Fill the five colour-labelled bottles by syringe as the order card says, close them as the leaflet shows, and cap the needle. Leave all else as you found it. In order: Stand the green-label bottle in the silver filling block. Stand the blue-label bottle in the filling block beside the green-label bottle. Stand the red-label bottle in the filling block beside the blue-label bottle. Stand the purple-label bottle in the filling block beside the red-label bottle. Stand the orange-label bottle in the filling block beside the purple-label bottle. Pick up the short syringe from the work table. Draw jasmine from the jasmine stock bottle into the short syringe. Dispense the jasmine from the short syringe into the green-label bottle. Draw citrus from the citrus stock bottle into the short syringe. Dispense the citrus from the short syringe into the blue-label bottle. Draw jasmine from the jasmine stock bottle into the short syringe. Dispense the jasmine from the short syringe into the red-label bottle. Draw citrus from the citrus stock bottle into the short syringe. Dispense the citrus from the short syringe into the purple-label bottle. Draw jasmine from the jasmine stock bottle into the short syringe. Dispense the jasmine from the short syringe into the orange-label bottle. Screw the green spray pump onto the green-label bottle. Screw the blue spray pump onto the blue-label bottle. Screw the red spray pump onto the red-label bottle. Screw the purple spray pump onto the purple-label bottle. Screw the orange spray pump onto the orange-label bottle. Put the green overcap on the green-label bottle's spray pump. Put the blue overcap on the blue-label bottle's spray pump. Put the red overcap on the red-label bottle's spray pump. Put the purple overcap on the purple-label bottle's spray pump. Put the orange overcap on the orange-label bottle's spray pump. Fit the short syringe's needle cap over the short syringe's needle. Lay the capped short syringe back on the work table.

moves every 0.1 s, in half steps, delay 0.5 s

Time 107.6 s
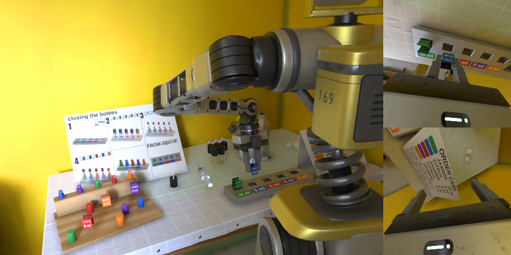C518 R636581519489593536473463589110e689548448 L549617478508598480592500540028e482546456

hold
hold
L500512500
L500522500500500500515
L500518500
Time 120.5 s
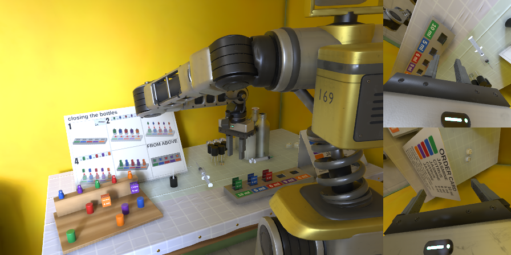C518 R636581519489593536473463589110e689548448 L531604481500600500424500565038e469543445

L393500487500464500503
L394500485500466500500
L394500485500466500500
L394500485500464500500
L394500485500464500500
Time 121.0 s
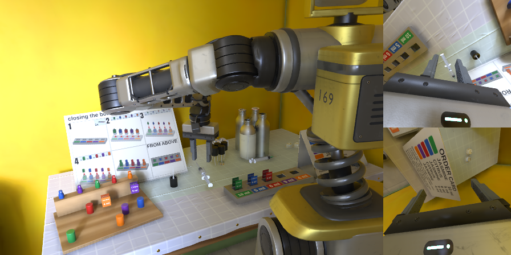C518 R636580519489593536473463589110e689548448 L502604476500600500407500536041e454535425

L395502487500464500500
L400518487499464502500
L410534487499462502500
L438544491502468501500
L467546495502478501500
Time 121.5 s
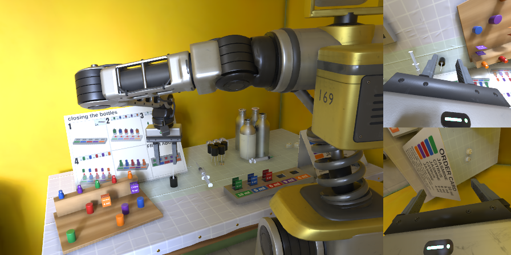C518 R636581519489593536473463589110e689548448 L473604473501600500400501503044e448527409

L488530499499488502500
hold
hold
hold
hold
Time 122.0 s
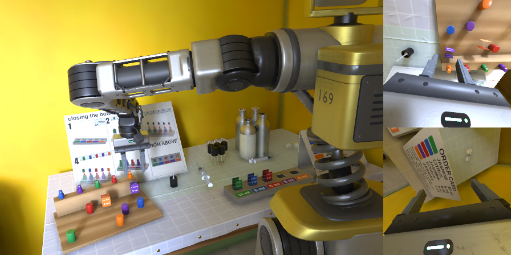C518 R636581519489593536473463589110e689548448 L448611469501600500405500470044e447525404

L502516501501502498500
L503534499501504498500
L503542499500504500500
L503540499500504500494
L502532501
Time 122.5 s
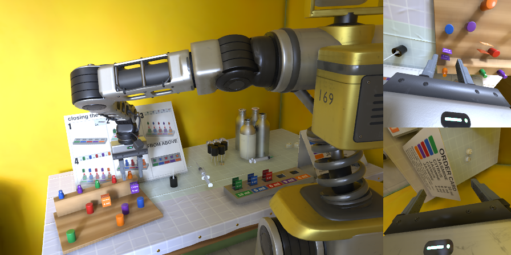C518 R636581519489593536473463589110e689548448 L447614469500600499406500465044e448527405

L500526500e503504514
L500514500e502500508
hold
hold
L500500500502500501484
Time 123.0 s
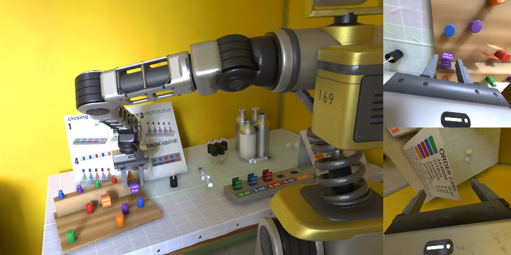C518 R636581519489593536473463589110e689548448 L447623469501600500405500468038e448530408

hold
hold
hold
hold
hold
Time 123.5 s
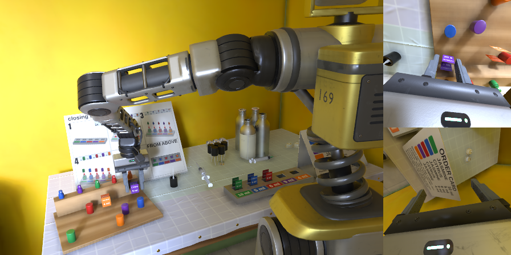C518 R636581519489593536473463589110e689548448 L447626469500600500405500468033e449531409

L500474500
L500446500
L502426501
L511422502
L539436507
L571456513
L591474516498498499500
L600486517
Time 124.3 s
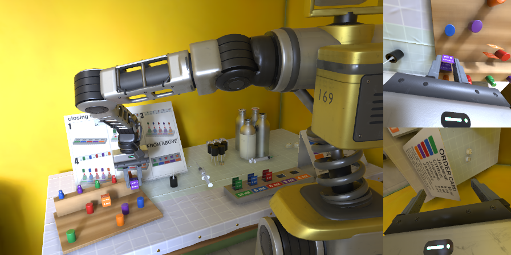C518 R636581519489593536473463589110e689548448 L447620469500600501405500468028e448528407

L604490518500498500500
L604490518
L604490518500498500500
L602490517e517522557
L602490517500498500500
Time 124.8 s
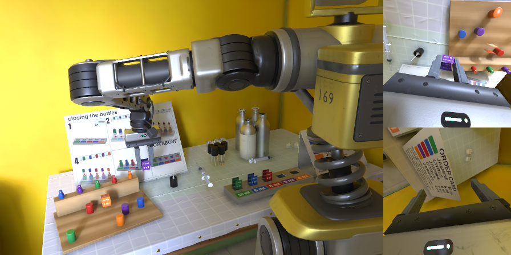C518 R636581519489593536473463589110e689548448 L463605472500600500406500467028e448526407

L604490518
L604490518501498498500
L604488518
L602488517498498499500
L602490517498498499500
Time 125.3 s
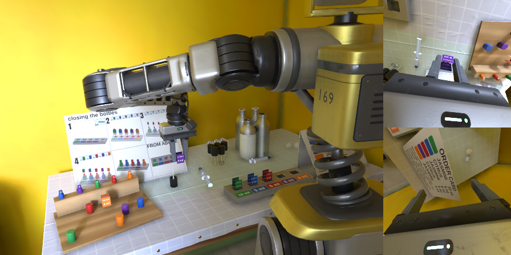C518 R636580519489593536473463589110e689548448 L489602476500600500406500466028e450531418

L604494518500498500500
L604498518e568520571
L602506517501498498500e575520564
L602512517501498498500e580520557
L601518516
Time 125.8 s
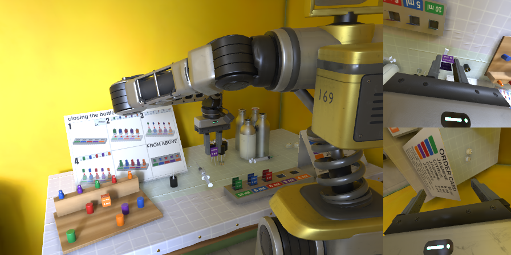C518 R636581519489593536473463589110e689548448 L517599481500600500407500464028e461539437

L600522517501498498500
L601526516
L598528516502498501500
L585536514502498501500
L565546511
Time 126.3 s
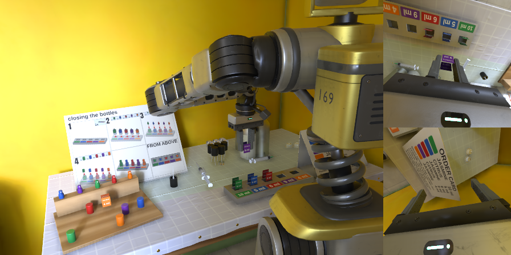C518 R636580519489593536473463589110e689548448 L546600486500600500407500462028e481546455

L535552505
L512548501
L502528501
L499510502
hold
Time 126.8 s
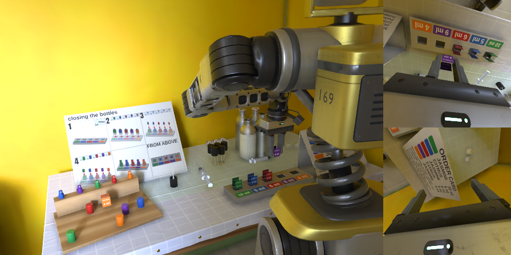C518 R636581519489593536473463589110e689548448 L572608490499600500408500461028e505551464

hold
L498514499
L497528501
L498530499
L498524499500498500500
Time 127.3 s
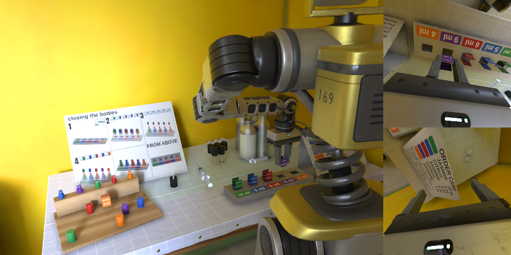C518 R636581519489593536473463589110e689548448 L577617491500600501408500460028e511555463

L500512500
L498506499
hold
hold
L498512499
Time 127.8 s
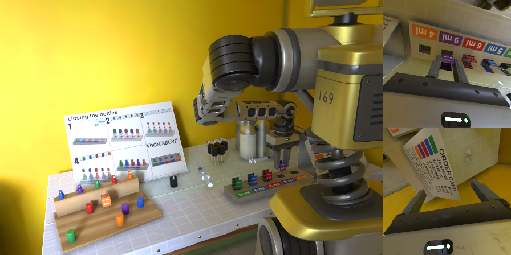C518 R636581519489593536473463589110e689548448 L576622491500600501408500460028e511557462

L500522500499500502515
L500518500
L498506499500500500500
hold
hold
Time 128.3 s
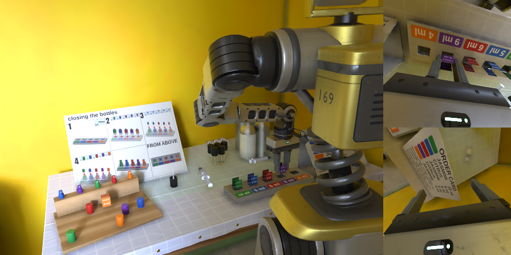C518 R636581519489593536473463589110e689548448 L577624491500600501408501460028e511557461

hold
L502496501
L502472501
L500446500
L494426498
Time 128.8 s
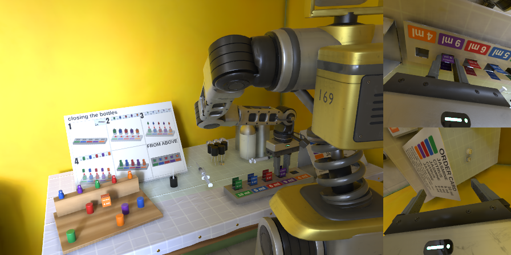C518 R636581519489593536473463589110e689548448 L577627491500600501408501460040e512558461

L485416497
L459426489
L430446481
L408472476
L398492472
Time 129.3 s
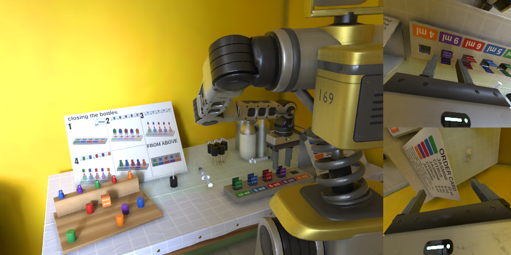C518 R636581519489593536473463589110e689548448 L576619491500600501408500460043e511556462

L395502469
L395502472
L395502472
L395502472
L397500470
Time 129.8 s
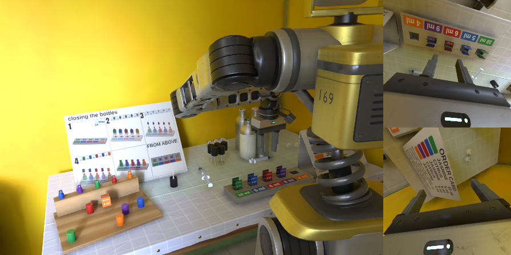C518 R636581519489593536473463589110e689548448 L560604486500600501408501460043e495550461

L397500470
L395500472
L395500472
L395500472
L395500472
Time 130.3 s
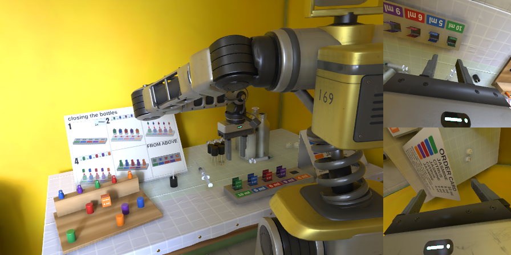C518 R636581519489593536473463589110e689548448 L531604479500600501408501460043e470546445

L395500472
L395500472
L395502472
L395500472
L395500472
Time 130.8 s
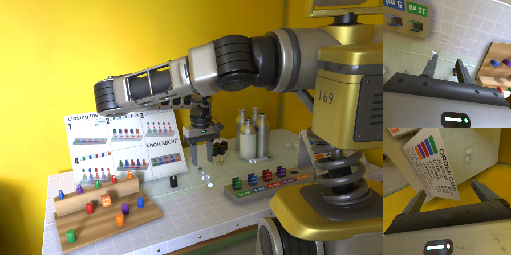C518 R636581519489593536473463589110e689548448 L502604471500600501408501460043e453536423

L395500472
L395500472
L395500472499500502503
L395500472
L398502472
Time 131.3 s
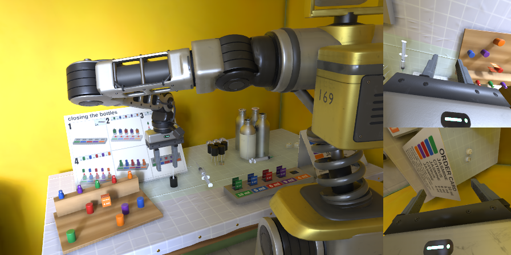C518 R636581519489593536473463589110e689548448 L474604463500600501408501460043e447524403

L403518472
L412534476
L438544484
L465546491
L486530495
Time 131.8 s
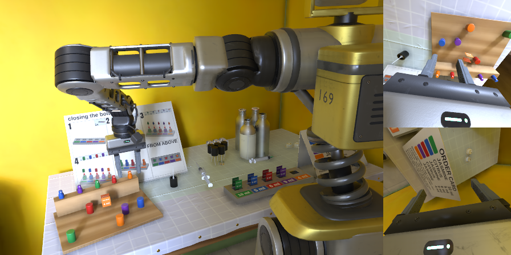C518 R636581519489593536473463589110e689548448 L442604455500600500408500460046e447515391

hold
hold
hold
L501516503
L502532504500500500497
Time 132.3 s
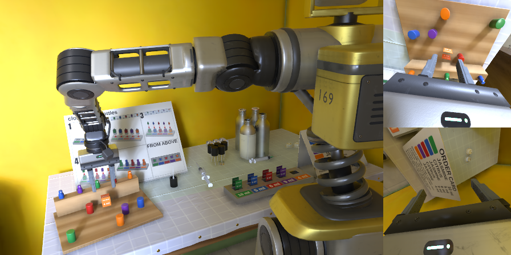C518 R636581519489593536473463589110e689548448 L428614451500600500408500460046e447518394

L503540502498502499500
L502540501500502500494
L500534500
L500526500
L500514500
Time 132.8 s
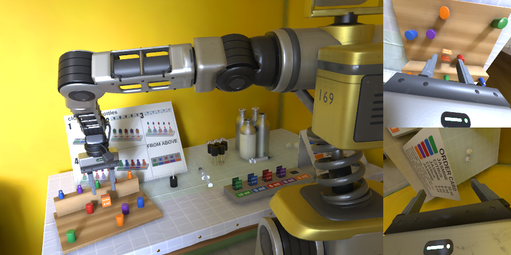C518 R636581519489593536473463589110e689548448 L428617451500600500408500460046e447519395

hold
hold
L500500500500500500485
hold
hold
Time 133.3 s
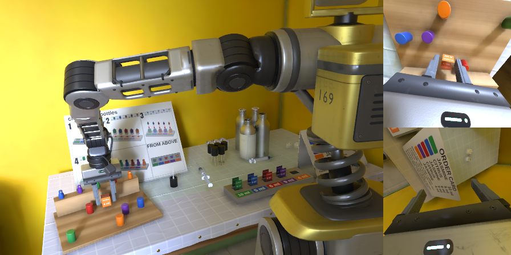C518 R636581519489593536473463589110e689548448 L428626451500600500408500461038e447524399

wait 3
L500472500
L502444501
L503424502
L511420505
L539436517
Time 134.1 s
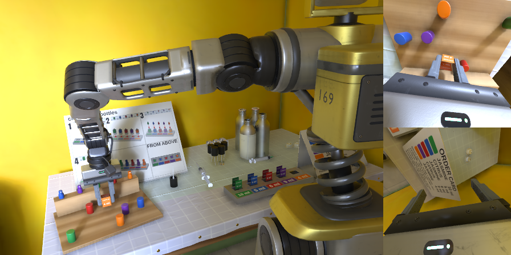C518 R636581519489593536473463589110e689548448 L428626451500600500408500461028e447524399

L572460532
L590480542
L596490544
L598492545
L599492546
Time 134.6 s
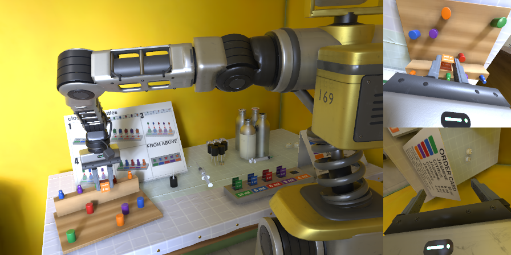C518 R636581519489593536473463589110e689548448 L429611452500600500408500461028e447517393

L600492544e501528549
L599492543e505526557
L598490545e509530562
L599492543e512534564
L599492546e518534573
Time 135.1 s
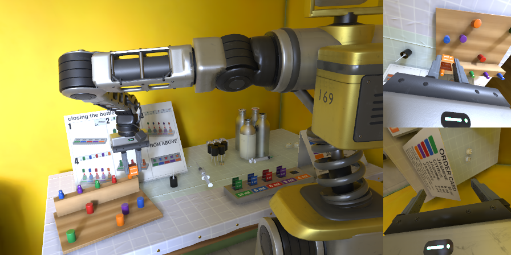C518 R636581519489593536473463589110e689548448 L455604463500600500408500461028e447521399

L598492545
L598490545
L599490543
L598492545
L598492545
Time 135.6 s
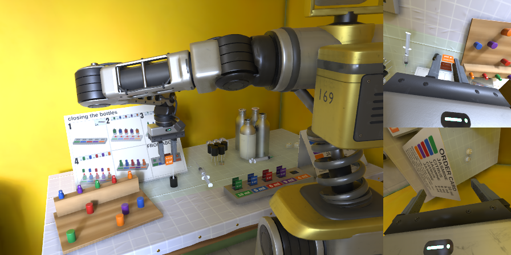C518 R636581519489593536473463589110e689548448 L480602474500600500408500461028e449528412

L599492543
L599492543
L601494540
L603498534
L605504523e577508558
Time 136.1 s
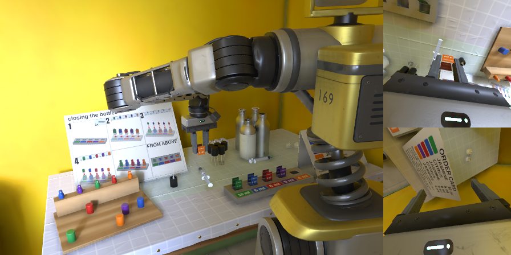C518 R636580519489593536473463589110e689548448 L507600487500600500408500461028e458537434

L606508515
L605514506
L605518499501498498500
L605520495
L607520493
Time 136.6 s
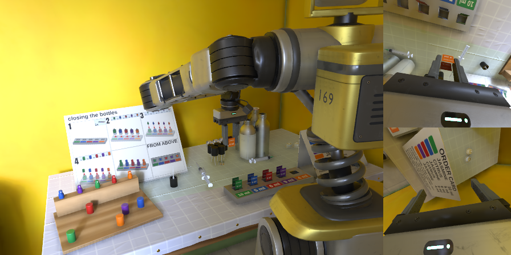C518 R636581519489593536473463589110e689548448 L534598498500600500408500461028e477542454

L607520493
L603522495
L591530494
L573542496
L542548499
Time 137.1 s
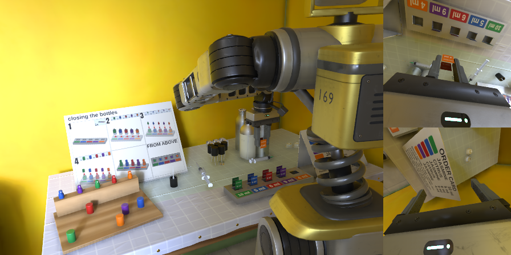C518 R636581519489593536473463589110e689548448 L563602499500600500409500460028e500546465

L514548500
L500530500
L498510499
hold
hold
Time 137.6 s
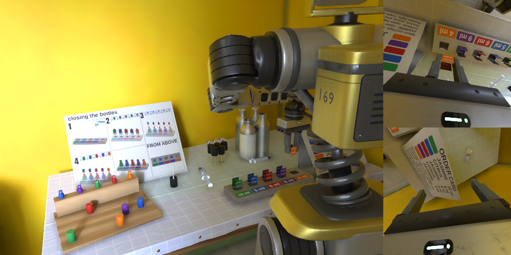C518 R636581519489593536473463589110e689548448 L590612498500600500408500460028e526550466

L501514498
L502528497
L502532497
L503524499
L500514500
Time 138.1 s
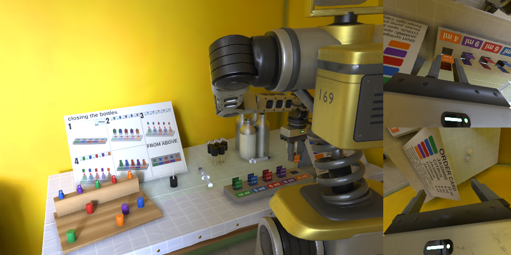C518 R636581519489593536473463589110e689548448 L591617497500600500408500460028e527552465

hold
hold
hold
L500512500
L500522500500500500515
